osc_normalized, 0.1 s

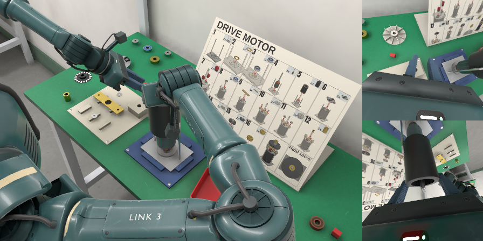R 441 -75 1018, 32 60 -73, -88 47 0, 77. L 500 92 916, 62 -34 -71, -48 -88 1, 26. Base. Camera 39 -546 1587, 48 49 -73, 72 -70 0

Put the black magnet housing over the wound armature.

[0.008, -0.008, -0.039, 0.009, 0.007, 0.000, -0.25, 0.000, 0.000, 0.000, 0.000, 0.000, 0.000, 0.52, 0.000, 0.000, 0.000]
